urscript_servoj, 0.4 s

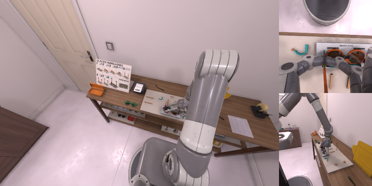R joints -7 39 -17 117 14 40 -129, 493 -48 59, -12 6 -99, 0 100 6, 0, tips 0 -16 158, 30 114 166, 0 7 160, -30 114 166. Torso joints 858. Base. Camera 11 179 869, 58 18 -80, 30 -96 0
servoj([-0.1143, 0.6887, -0.2960, 2.0442, 0.2436, 0.6997, -2.2504])
rq_move(255)
set_thumb([0.000, -0.016, 0.158])
set_index([0.030, 0.114, 0.166])
set_middle([0.000, 0.007, 0.160])
set_ring([-0.030, 0.114, 0.166])
set_torso([0.858])
set_base([0.000, 0.000, 0.0000])

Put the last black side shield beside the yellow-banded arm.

rq_move(249)
set_thumb([0.000, -0.018, 0.158])
set_index([0.030, 0.115, 0.166])
set_middle([0.000, 0.010, 0.160])
set_ring([-0.030, 0.115, 0.166])
set_base([0.000, 0.000, -0.0003])
